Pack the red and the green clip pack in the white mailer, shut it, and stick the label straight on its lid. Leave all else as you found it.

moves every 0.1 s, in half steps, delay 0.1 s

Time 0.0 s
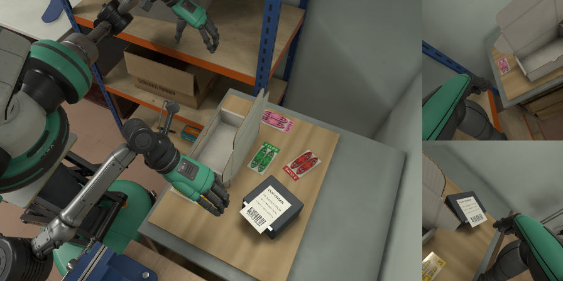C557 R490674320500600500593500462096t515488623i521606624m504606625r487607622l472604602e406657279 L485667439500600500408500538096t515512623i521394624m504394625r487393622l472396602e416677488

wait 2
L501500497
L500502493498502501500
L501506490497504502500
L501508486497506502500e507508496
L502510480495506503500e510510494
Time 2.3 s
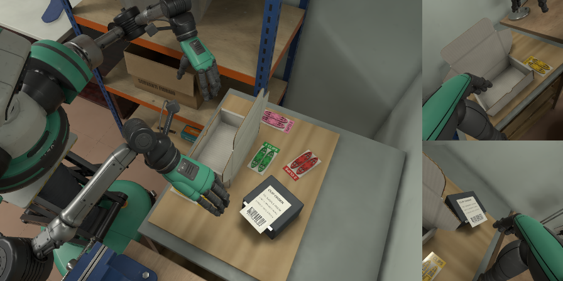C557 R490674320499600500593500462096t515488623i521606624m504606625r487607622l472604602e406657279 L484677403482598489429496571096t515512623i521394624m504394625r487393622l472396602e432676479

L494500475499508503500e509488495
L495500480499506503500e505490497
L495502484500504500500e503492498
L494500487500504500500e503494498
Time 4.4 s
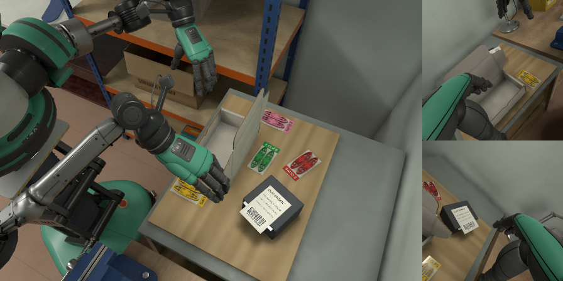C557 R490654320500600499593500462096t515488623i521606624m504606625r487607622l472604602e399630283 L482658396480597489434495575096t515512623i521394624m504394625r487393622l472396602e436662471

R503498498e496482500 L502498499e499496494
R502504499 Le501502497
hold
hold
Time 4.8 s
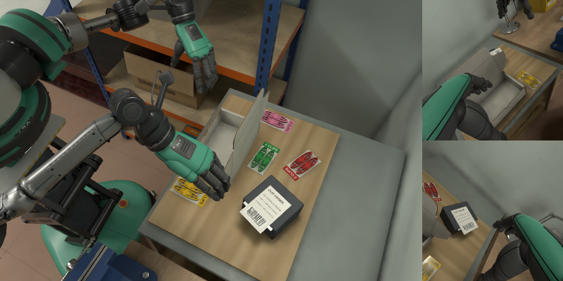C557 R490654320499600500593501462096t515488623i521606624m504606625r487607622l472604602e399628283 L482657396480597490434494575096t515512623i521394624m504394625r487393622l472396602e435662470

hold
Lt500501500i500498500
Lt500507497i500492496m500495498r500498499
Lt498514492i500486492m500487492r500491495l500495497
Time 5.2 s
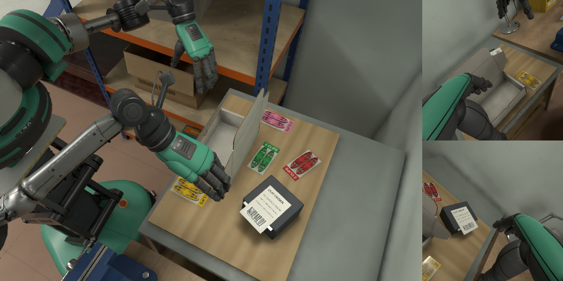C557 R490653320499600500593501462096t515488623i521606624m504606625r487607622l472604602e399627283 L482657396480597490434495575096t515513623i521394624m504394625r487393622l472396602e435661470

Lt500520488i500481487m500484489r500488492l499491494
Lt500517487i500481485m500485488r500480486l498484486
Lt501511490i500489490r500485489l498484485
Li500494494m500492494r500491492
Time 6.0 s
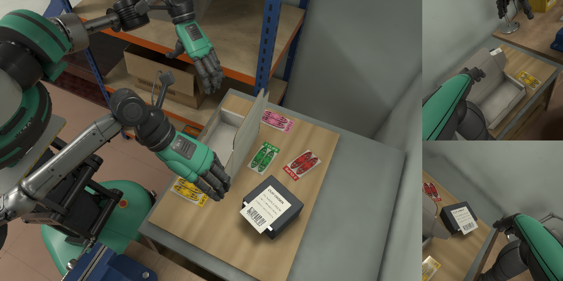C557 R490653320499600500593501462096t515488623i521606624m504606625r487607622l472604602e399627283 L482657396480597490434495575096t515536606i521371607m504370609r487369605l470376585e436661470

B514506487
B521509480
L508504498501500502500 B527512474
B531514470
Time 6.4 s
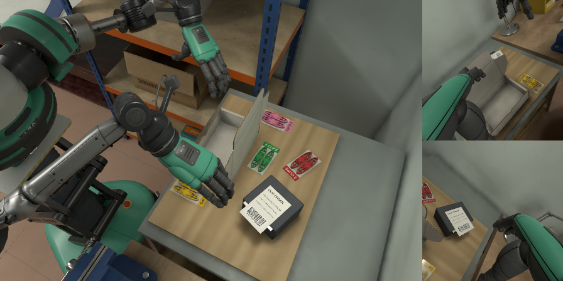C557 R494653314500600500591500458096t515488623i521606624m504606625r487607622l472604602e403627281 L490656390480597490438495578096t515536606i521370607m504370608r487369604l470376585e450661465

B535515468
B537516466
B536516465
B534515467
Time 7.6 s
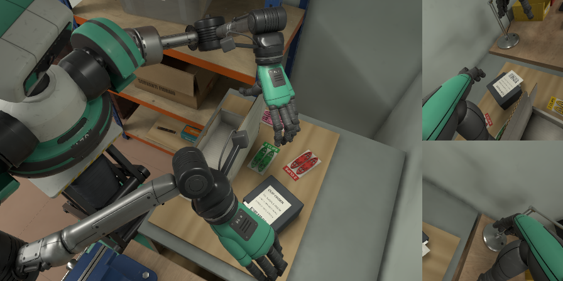C557 R514653284499600500580501440096t515488623i521606624m504606625r487607622l472604602e416627271 L525657360478597495455494589096t515536606i521370607m504370608r487369604l470376585e498661443

hold
hold
hold
hold
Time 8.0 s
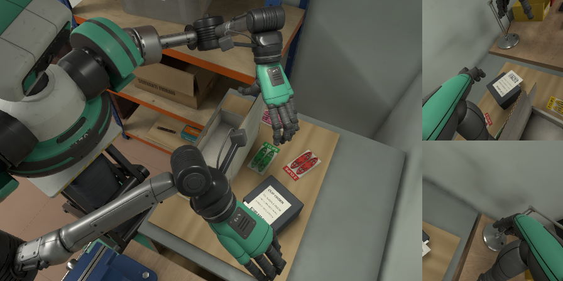C557 R514653284499600500580501440096t515488623i521606624m504606625r487607622l472604602e416627271 L525657360478597495455494589096t515536606i521370607m504370608r487369604l470376585e498661443

hold
L511488498494500494500t500497503i500504503m500503503r500503503l501504504
L527476495487500489500t500491508i500506505m500509508r500509508l502505506
L549464491478506483500t500489508m500510508r500510509l502505506
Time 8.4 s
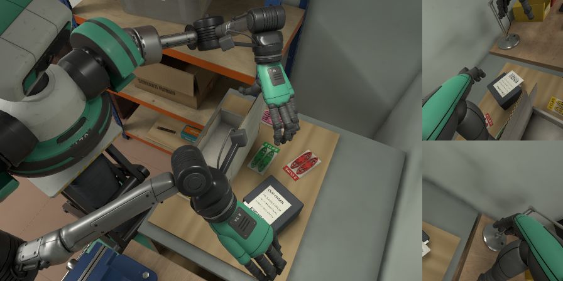C557 R513653284499600500580501440096t515488623i521606624m504606625r487607622l472604602e416627271 L528654359482598491455500589096t515533610i521374610m504373612r487373608l471381590e498661443

L562462490471514475500t500496503i500505504m500506504r500506504l501503503
L560486494471524468500i500505504m500503502r500504502
L548524501475532466500t500501499
L528566511485540472500t500499501i500503502m500501501r500501501
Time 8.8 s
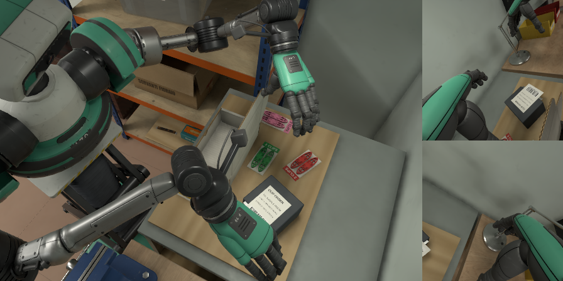C557 R514653284499600500580501440096t515488623i521606624m504606625r487607622l472604602e416627271 L540652357499596472474526593096t515529613i521380615m504380617r487380613l472383593e497665444

L511596519495546477500
L501608521506550482500t500498501
L494608520513554487500t500498501
L488600519520556495500t500498501i500503502m500502501
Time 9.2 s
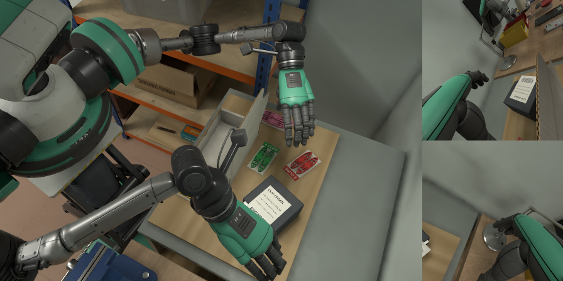C557 R514653284499600500580501440096t515488623i521606624m504606625r487607622l472604602e416627271 L542671361502596473508527596096t515526615i521381616m504380617r487380614l472384593e493673446

L486590520523558500500i500500501m500500501
L487582517526556505500i500499500
L488578514527554509500m500499500
L488576514526548512500t500501500e522500444
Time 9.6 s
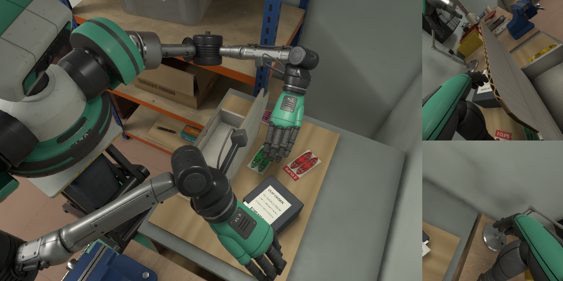C557 R514653284499600500580501440096t515488623i521606624m504606625r487607622l472604602e416627271 L539691365493599490547512587096t515525616i521381617m504380618r487380614l472384593e497675436

L489574513527542514500t500501500e520490453
L491558512523528514500e516486465
L494540509516516511500e510488478
L496520505e505492490
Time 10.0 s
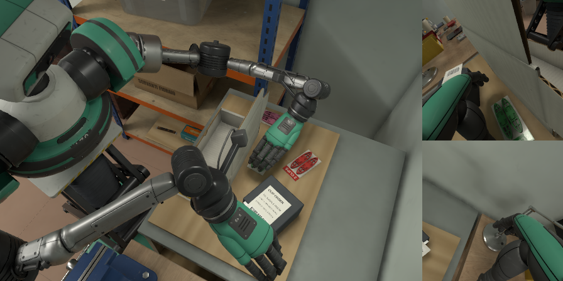C557 R514653284499600500580501440096t515488623i521606624m504606625r487607622l472604602e416627271 L537706369482598512569504572096t515525616i521381616m504380618r487380614l472384593e501673428

L499506503503502501500
hold
hold
hold
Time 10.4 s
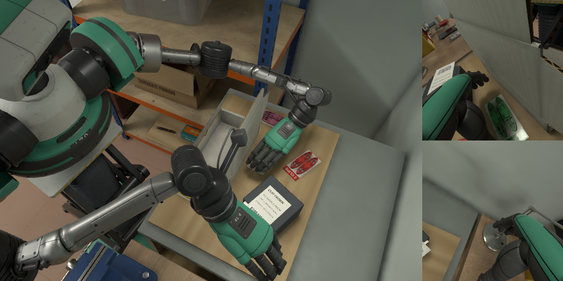C557 R514653284499600500580501440096t515488623i521606624m504606625r487607622l472604602e416627271 L536707369481597513570504572096t515525616i521381616m504380618r487380614l472384593e501673427

Le503486510
Le507470515
Le507464515
L500498500e506464513
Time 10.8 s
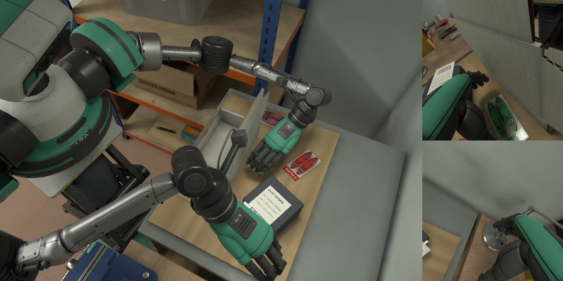C557 R514653284499600500580501440096t515488623i521606624m504606625r487607622l472604602e416627271 L536707369481597514570503572096t515525616i521381616m504380618r487380614l472384593e502668429

Le506466510
Le505466509
Le504466507
Le503468505
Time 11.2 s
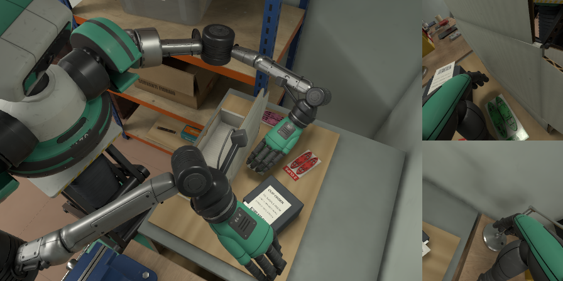C557 R514653284499600500580501440096t515488623i521606624m504606625r487607622l472604602e416627271 L536707369481597513570504572096t515525616i521381616m504380618r487380614l472384593e503660431

Le502468503
L500498500e503468501
Le501468502
Le502468499
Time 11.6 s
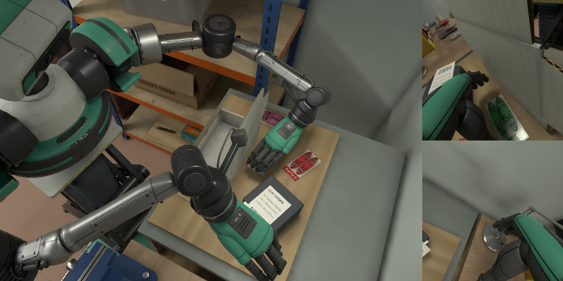C557 R514653284499600500580501440096t515488623i521606624m504606625r487607622l472604602e416627271 L536707369481597513570504572096t515525616i521381616m504380618r487380614l472384593e504653431

Le502468496
L501498502499500498500e502468496
Le500480500
hold
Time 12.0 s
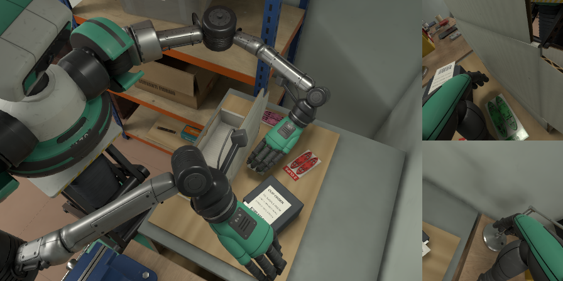C557 R514653284499600500580501440096t515488623i521606624m504606625r487607622l472604602e416627271 L537707369482597513569504572096t515525616i521381616m504380618r487380614l472384593e504647431

hold
hold
L496518498
L492538495
L493552497
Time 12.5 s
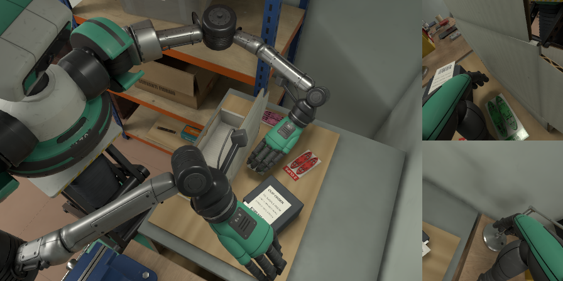C557 R514653284499600500580501440096t515488623i521606624m504606625r487607622l472604602e416627271 L536710369481597513569504572096t515525616i521381616m504380618r487380614l472384593e504649431

L497554499
L498542501
L500524500
hold
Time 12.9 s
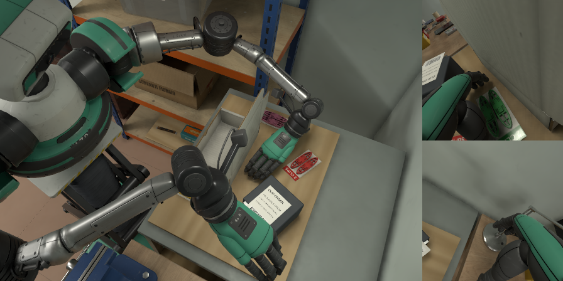C557 R514653284499600500580501440096t515488623i521606624m504606625r487607622l472604602e416627271 L536720369481597513569504572096t515525616i521381616m504380618r487380614l472384593e504652429

hold
L497500499502500499500
hold
L500502500
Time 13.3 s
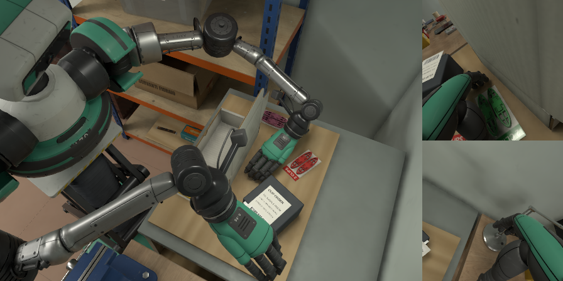C557 R514653284499600500580501440096t515488623i521606624m504606625r487607622l472604602e416627271 L535720369482597513569504572096t515525616i521381616m504381618r487380614l472384593e504652429

hold
Lt500498501i500505503m500504502r500503502l500503503
Lt500495503i500507504m500506503r500505503l500505504
Lt500495503m500506504r500505503l500505504
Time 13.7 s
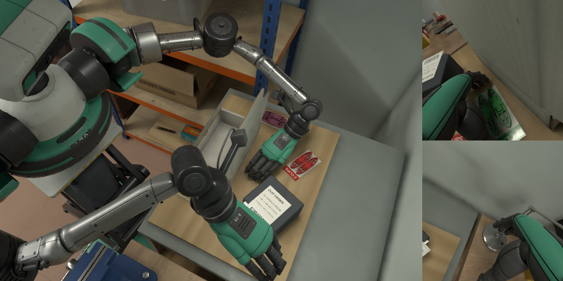C557 R513653284499600500580501440096t515488623i521606624m504606625r487607622l472604602e416627271 L535720368481597512569504572096t515523617i521386619m504381618r488383616l472388596e504652429

Li500505503r500504503l500505504
Li500504503m500507504r500504503l500505504
Lt500497502i500504503m500507504r500505503
Lt500497501i500507503m500508503r500506503l500506504
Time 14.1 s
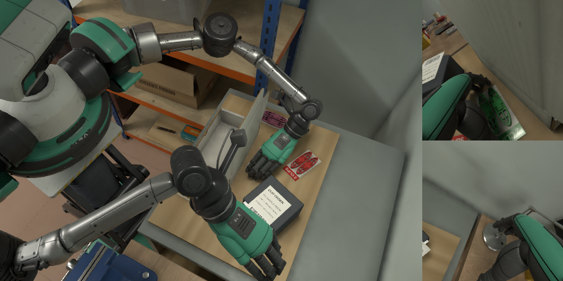C557 R513653284499600500580501440096t515488623i521606624m504606625r487607622l472604602e416627271 L535720368481597512569505572096t516521619i521390622m505383621r488386618l472393600e504652429

Lt499496502i500507503m499509504r500507503l500506504
Lt499497501i500502501m499509504r500507503
Lm499509504l500503502
Lm500510503r500507502l500503502
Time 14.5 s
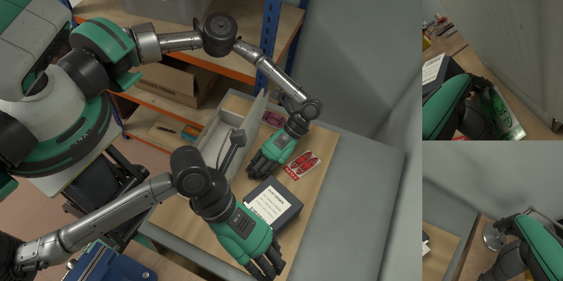C557 R513653284499600500580501440096t515488623i521606624m504606625r487607622l472604602e416627271 L535719368481598511569505572096t515520619i521391623m504385623r488389620l472399604e504652429

Lm500511503l500503502
Lt500499500l500504502
hold
Ll500504502
Ll500504502
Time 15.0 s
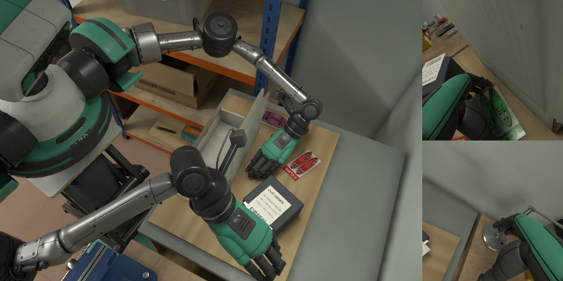C557 R513653284499600500580501440096t515488623i521606624m504606625r487607622l472604602e416627271 L535719368481598511569506572096t515519619i521391623m504385623r488391620l472404607e504652429

Ll501504502
Lt500498501i500503501m500506501r500499500l500494497
Lt500493502i500506502m500507501r499500500l500492496
Lt500488504i500508503m500509502r500501500
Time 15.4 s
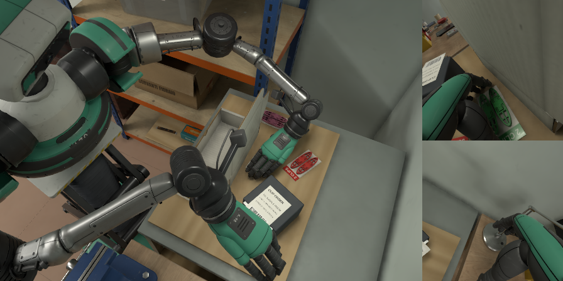C557 R513653284499600500580501440096t515488623i521606624m504606625r487607622l472604602e416627271 L535719368481598511569505572096t515519619i521392623m504385623r488390620l473405607e504652429

Lt501486504i500510503m499510502r500503501
Lm499511502
L500508504i499512503m499512502
L500504504i499513504m499511503r500504501
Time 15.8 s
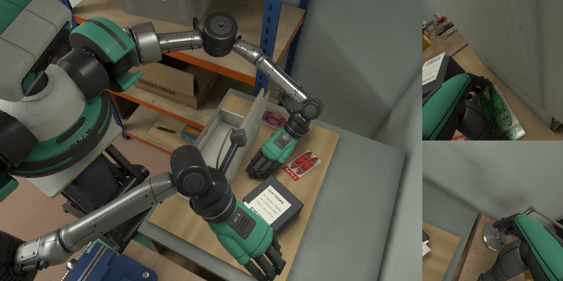C557 R513653284499600500580501440096t515488623i521606624m504606625r487607622l472604602e416627271 L535719368482598512570504572096t515516621i522391623m505387622r488390620l473402606e504652429

L500494504
L502466503e500484504
L504434500499498498500t499492502i499516505m500504501r499500500e499470510
L506402494496494498500t498491502r500505502e496466516
